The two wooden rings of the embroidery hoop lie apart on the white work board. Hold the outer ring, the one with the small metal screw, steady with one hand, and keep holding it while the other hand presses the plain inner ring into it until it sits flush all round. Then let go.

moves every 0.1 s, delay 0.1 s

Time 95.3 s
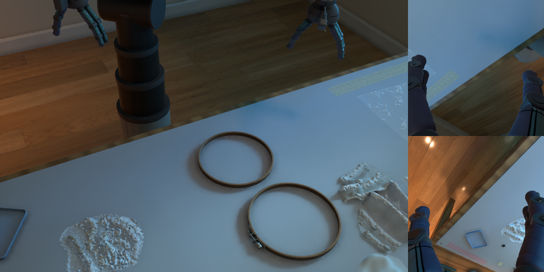C543 R444603425500600500595500468083t500450596i508549597m492549597e410535462 L556613431500600500405500532083t500550596i508451597m492451597e512535434

hold
L499502498500497500500t500496500i500504500m500504500
L499504494500494500500t500493500i500507500m500507500
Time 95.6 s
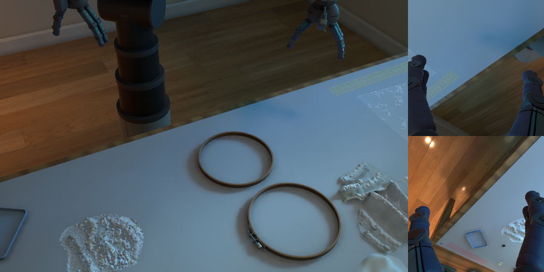C543 R444603425500600500595500468083t500450596i508549597m492549597e409535462 L556613431500600500405500531083t500550596i508451597m492451597e512535434

L498508487500488500500t500490500i500510500m500510500
L496512481500482500500t500489500i500511500m500511500
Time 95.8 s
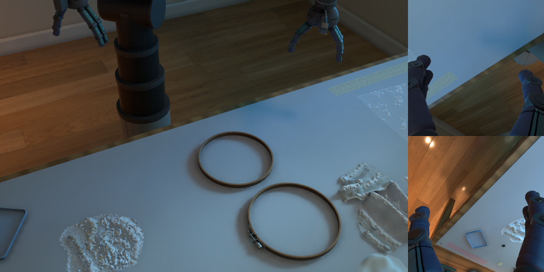C543 R444603425500600500595500468083t500450596i508549597m492549597e410535462 L555614429500600500403500526078t500545596i508456597m492456597e512536433

L495515478500479500500t500490500i500511500m500511500
L495516476500478500500t500492500i500511500m500511500
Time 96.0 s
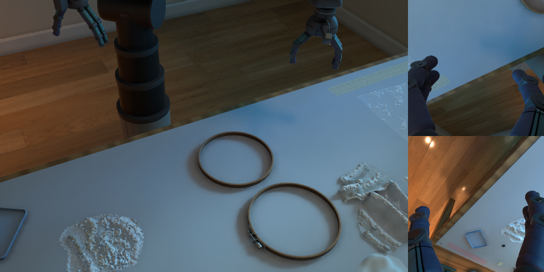C543 R444603425500600500595500468083t500450596i508549597m492549597e410535462 L555617425500600500401500511065t500539596i508462597m492462597e511539430

L495516475500477500500i500511500m500511500
L495515474500477500500t500495500i500511500m500511500
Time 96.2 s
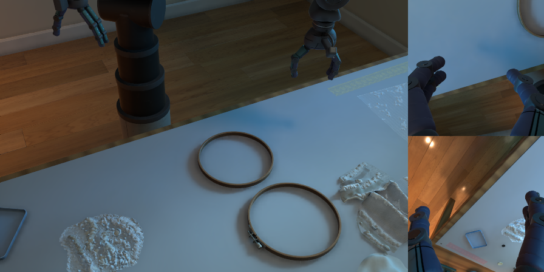C543 R444603425500600500595500468083t500450596i508549597m492549597e410535462 L554621419500600500400500494054t500534596i508468597m492468597e510543427

L494515474500477500500t500495500i500512500m500512500
L494515474499477500500t500493500i500511500m500511500
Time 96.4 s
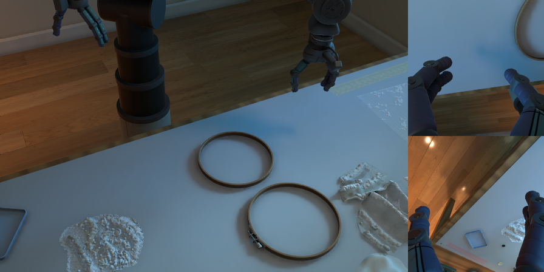C543 R444603425500600500595500468083t500450596i508549597m492549597e410535462 L552624414500600501403500477046t500532596i508475597m492475597e509547423

L495515475499477500500t500492500i500505500m500505500
L495516475500477500500t500492500i500505500m500505500
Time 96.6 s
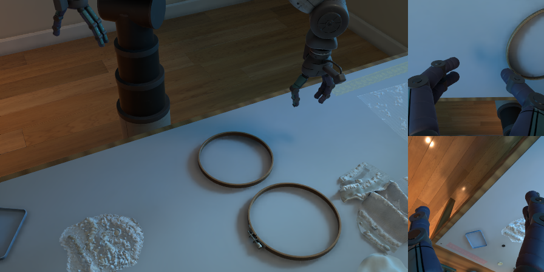C543 R444603425500600500595500468083t500450596i508549597m492549597e410535462 L551627408500600500408500461036t500528596i508481597m492481597e507552421

L495516475500477500500t500491500
L495515476500477500500t500495500
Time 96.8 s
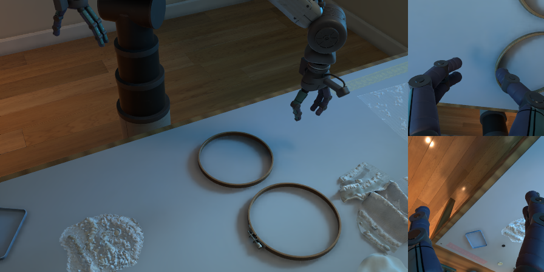C543 R444603425500600500595500468083t500450596i508549597m492549597e410535462 L550631403500600500416500446029t500523597i508483597m492483597e506556418

L495516477500477500500t500496500e494526492
L495516478500477500500t500493498i500505498m500505498e496526493
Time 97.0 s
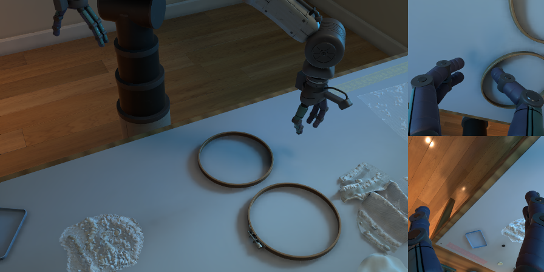C543 R444603425500600500595500468083t500450596i508549597m492549597e410535462 L549634397500600500426500432024t500520597i508484597m492484597e506561416

L496516479500477500500t500497500i500500499m500500499
L496517480500477500500i500499500m500499500
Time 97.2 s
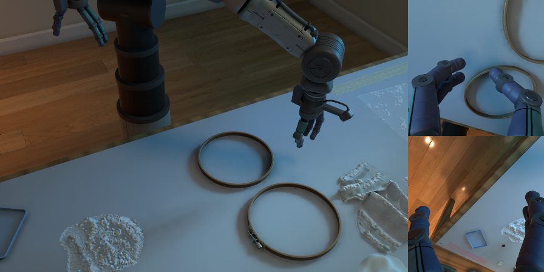C543 R444603425500600500595500468083t500450596i508549597m492549597e410535462 L548638393500600501439500421019t500516596i508486596m492486596e505567415

L496517482500478500500
L497517484499480499500t500501500
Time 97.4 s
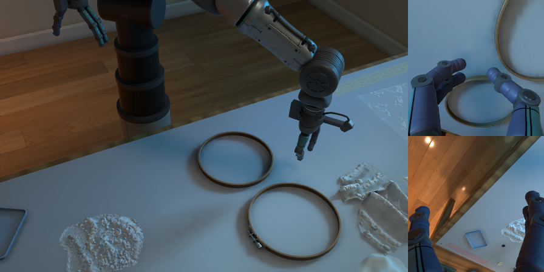C543 R444603425500600500595500468083t500450596i508549597m492549597e410535462 L547642388500600501453500412020t500516596i508485596m492485596e505572414

L498515487499486499500
L498513490500494500500
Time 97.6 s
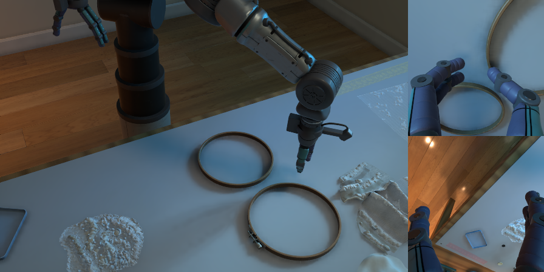C543 R444603425500600500595500468083t500450596i508549597m492549597e410535462 L547645385500600500466500406021t500516596i508484597m492484597e506576414

L498509493
hold
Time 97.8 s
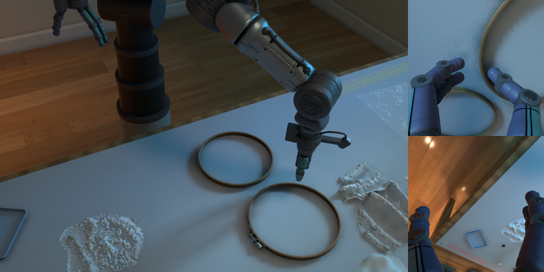C543 R444603425500600500595500468083t500450596i508549597m492549597e410535462 L546648383500600500468500405021t500517596i508484597m492484597e507580414

hold
hold
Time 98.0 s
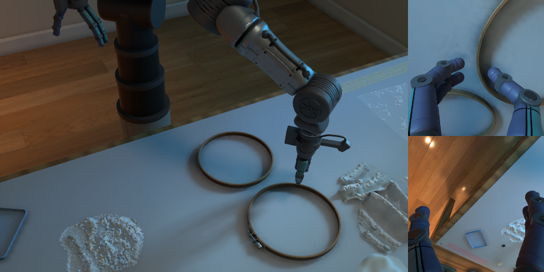C543 R444603425500600500595500468083t500450596i508549597m492549597e410535462 L546649383500600500468500405021t500517596i508484597m492484597e508581414

hold
L501505500
L502510499
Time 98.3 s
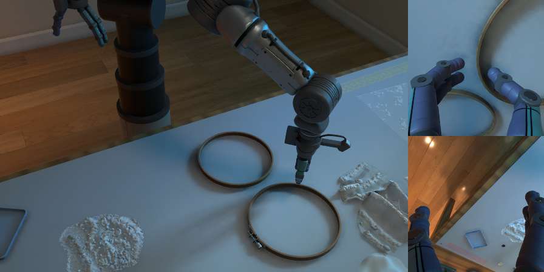C543 R444603425500600500595500468083t500450596i508549597m492549597e410535462 L546649382500600500468500405021t500517596i508484597m492484597e508581414

L503512498
L503512498
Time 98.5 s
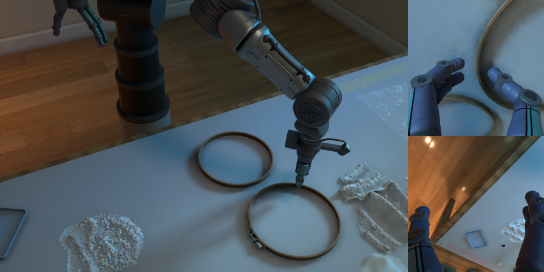C543 R444603425500600500595500468083t500450596i508549597m492549597e410535462 L547651382500600500468500405021t500517596i508484597m492484597e509583414

L502510499
L501508499
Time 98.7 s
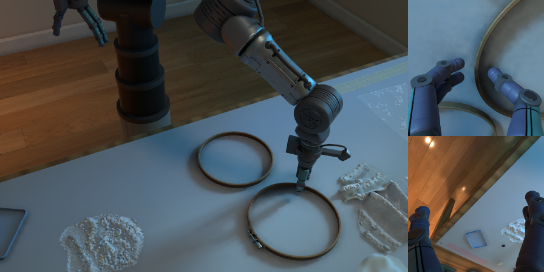C543 R444603425500600500595500468083t500450596i508549597m492549597e410535462 L547654382500600500468500405021t500517596i508484597m492484597e510585415

L501505499
L500503499
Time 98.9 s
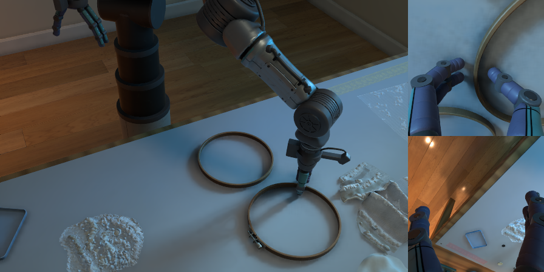C543 R444603425500600500595500468083t500450596i508549597m492549597e410535462 L548656381500600500468500405021t500517596i508484597m492484597e511587415

L500502500
hold
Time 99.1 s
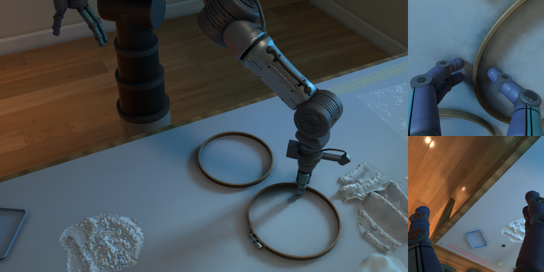C543 R444603426500600500595500468083t500450596i508549597m492549597e410535462 L548656381500600500468500405021t500517596i508484597m492484597e512587415

hold
R489500508 L500500500
R478499516 L500499500t500498500i500502500m500502500
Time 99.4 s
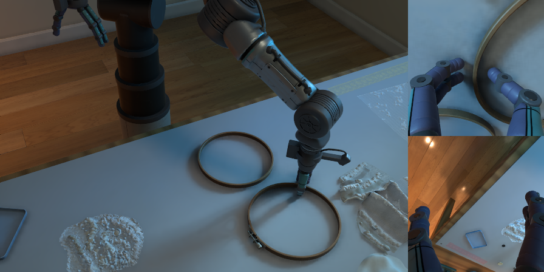C543 R444603425500600500595500468083t500450596i508549597m492549597e410535462 L548656381500600500468500405021t500517596i508484597m492484597e512587415

R475499519 Lt500495500i500505500m500505500
R478500516
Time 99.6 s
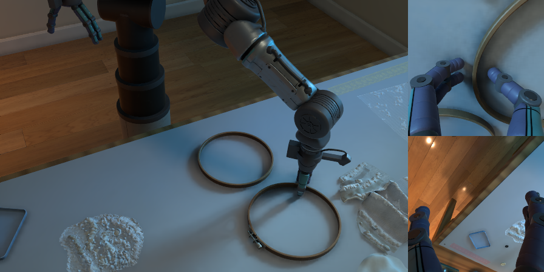C543 R439603429500600500595500468083t500450596i508549597m492549597e406533465 L548656381500600500468500405021t500517596i508484597m492484597e512587415

R487500510 Lt500495500i500505500m500505500
L500499500t500495500i500505500m500505500
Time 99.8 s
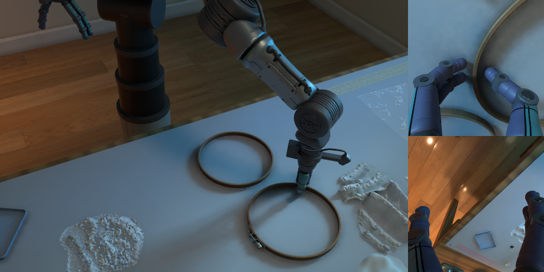C543 R434603432500600500595500468083t500450596i508549597m492549597e402531468 L548656381500600500468500405015t500513596i508487597m492487597e512587415

Lt500495500i500505500m500505500
Lt500495500i500505500m500505500
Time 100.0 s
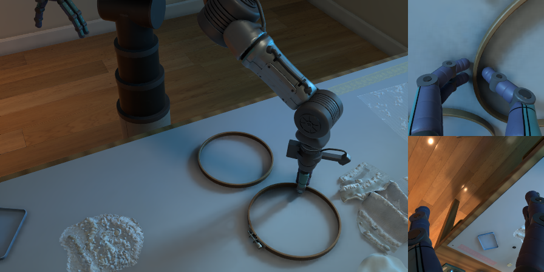C543 R433603433500600500595500468083t500450596i508549597m492549597e401531468 L548656381500600500468500405010t500511596i508490597m492490597e512587415

Lt500495500i500505500m500505500
Lt500495500i500505500m500505500
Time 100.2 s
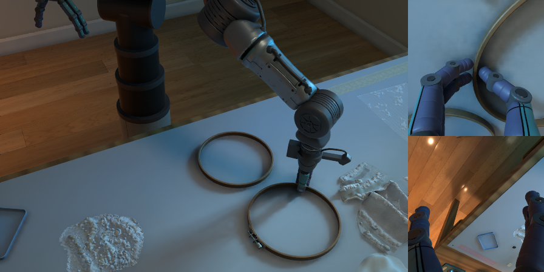C543 R433603433500600500595500468083t500450596i508549597m492549597e401531468 L548655381500600500468500405004t500508596i508492597m492492597e512587415

Lt500499500
L500498501t500494496i500505497m500505497
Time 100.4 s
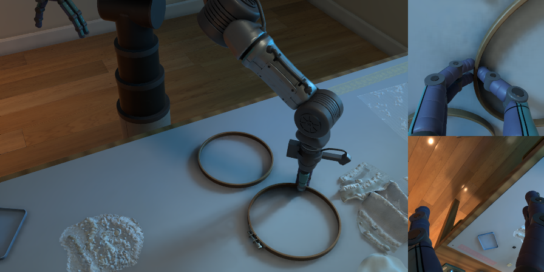C543 R433603433500600500595500468083t500450596i508549597m492549597e401531468 L548655381500600500468500405001t500506597i508494597m492494598e512587415

L497493502t500487493i500509495m500509495
L491486503t500483489i500511493m500512493
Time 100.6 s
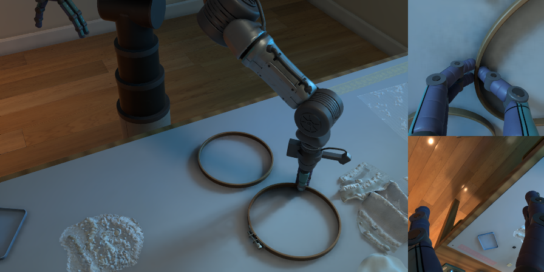C543 R433603433500600500595500468083t500450596i508549597m492549597e401531468 L548655382500600500468500405000t500506596i508495597m492495597e512587415

L479482508t500484490m500511494
L467481513i500512494e461472497
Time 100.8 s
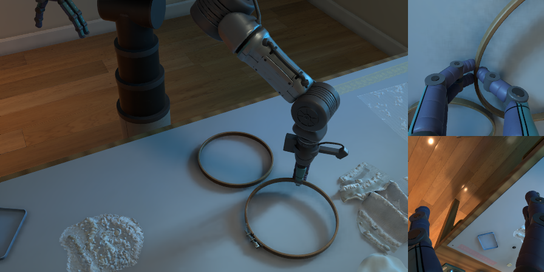C543 R433603433500600500595500468083t500450596i508549597m492549597e401531468 L545651382500600500468500405000t500505596i508495596m492495596e509584414

L459485516e456474501
L457489518t500485491m500512494e458476505
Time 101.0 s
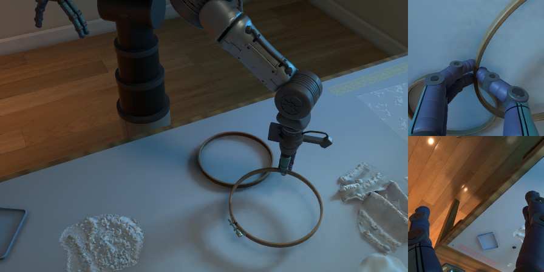C543 R433603433500600500595500468083t500450596i508549597m492549597e401531468 L537648385500600500468500405000t500505595i508495596m492495596e501577413

L456493519e461480508
L456495518499500501500e462484511
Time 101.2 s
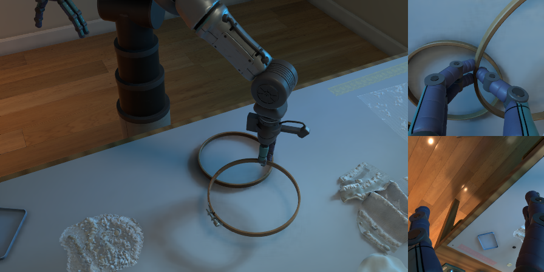C543 R433603433500600500595500468083t500450596i508549597m492549597e401531468 L527646389500600500468500405000t500505595i508495596m492495596e492572414

L455498518
L455499518500500500500
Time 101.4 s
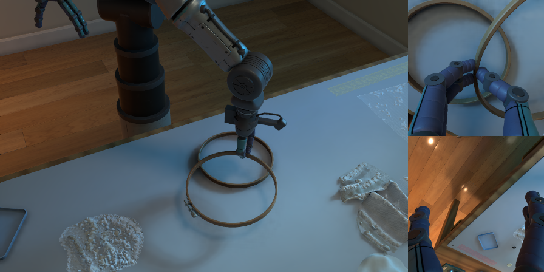C543 R433603433500600500595500468083t500450596i508549597m492549597e401531468 L518645393500600499468499405000t500505595i508495596m492495596e483569417

L456501518e474484516
L456503518e483480515
